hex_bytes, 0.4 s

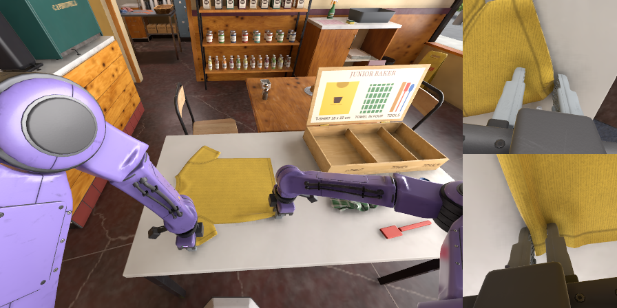R 175 640 314, 0 100 0, -5 0 100, 17. L -131 640 211, 0 100 1, 5 1 -100, 34. Base. Head 0 46. Camera 655, 0 72 70, 100 0 0

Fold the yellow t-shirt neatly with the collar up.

8018038027EC800801FFF8008008007FC7FB803D8E800800800800800
